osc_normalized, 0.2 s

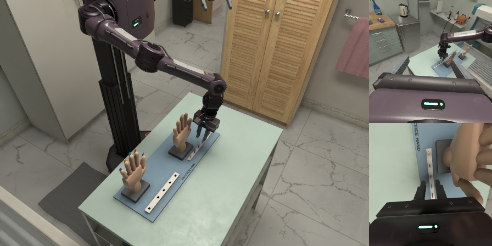R 564 -172 93, -11 -17 -98, -99 3 10, 24. L 416 218 518, 64 -65 -41, -69 -72 5, 110. Base. Camera 968 -987 1107, -36 60 -71, 86 52 0

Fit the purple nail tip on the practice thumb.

[-0.009, -0.021, -0.086, 0.000, 0.000, 0.000, 0.56, 0.000, 0.000, 0.000, 0.000, 0.000, 0.000, -1.00, 0.000, 0.000, 0.000]
